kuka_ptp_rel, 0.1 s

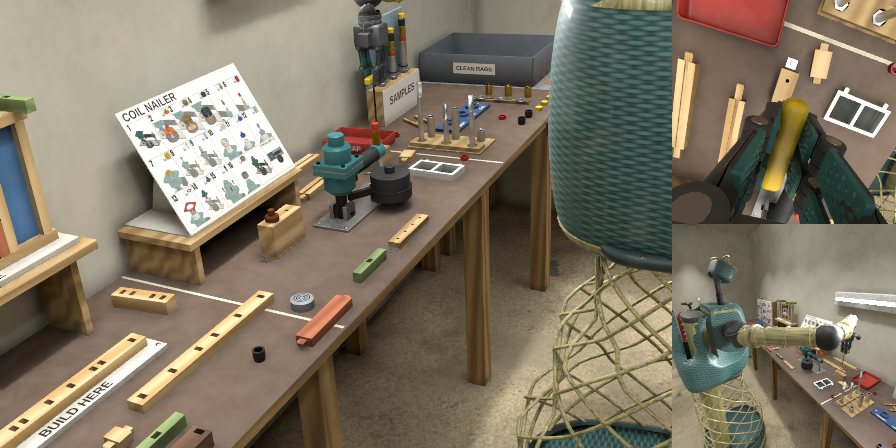R joints 114 69 64 91 100 85 117, 740 -557 256, 0 4 -100, -99 13 0, 17. Torso joints 655. Base. Camera 13 1521 845, 35 -84 -42, -93 -35 -9

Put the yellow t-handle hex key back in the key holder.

PTP_REL {A1 -0.83, A2 0.25, A3 -0.66, A4 -0.11, A5 -0.41, A6 -1.49, A7 0.03}
GRIP(0.0)
